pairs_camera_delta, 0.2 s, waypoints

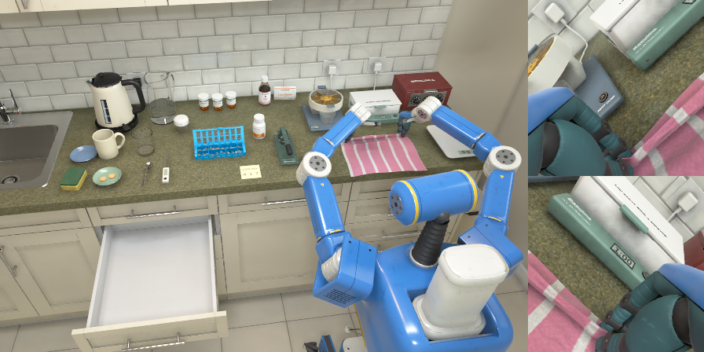R 581 -179 1782, -1 72 69, -14 -68 72, 0, tips 16 40 125, 23 52 126, 4 48 124. L 342 -155 1756, 0 73 69, 15 68 -72, 0, tips 12 -39 124, 21 -48 125, 4 -49 124. Base. Camera 1364, 0 -75 -67

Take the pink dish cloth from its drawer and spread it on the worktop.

R: position x=+0 y=+0 z=+9 rotation rx=-0.4 ry=+0.1 rz=+0.0 grip=+36 thumb thumb_x=-1 thumb_y=-21 thumb_z=+0 index index_x=-1 index_y=+22 index_z=+0 middle middle_x=+1 middle_y=+26 middle_z=+2 | L: position x=-1 y=-1 z=+8 rotation rx=-0.3 ry=-0.1 rz=+0.2 grip=+35 thumb thumb_x=+3 thumb_y=+20 thumb_z=+1 index index_x=+0 index_y=-25 index_z=+1 middle middle_x=+1 middle_y=-23 middle_z=+2 | base forward=+0 left=+0 turn_left=+0.0
